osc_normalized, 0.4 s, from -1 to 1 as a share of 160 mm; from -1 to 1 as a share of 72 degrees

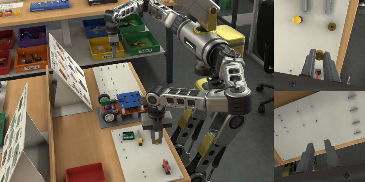R 378 -342 151, 0 0 -100, -19 -98 0, 23. L 392 299 62, 0 0 -100, -98 22 0, 17. Base. Camera 769 1293 948, -25 -81 -53, -95 32 -5

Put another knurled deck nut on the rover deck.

[0.000, 0.000, 0.000, 0.000, 0.000, 0.000, 0.58, -0.048, -0.443, 0.168, 0.004, -0.002, 0.474, 1.00, 0.000, 0.000, 0.000]
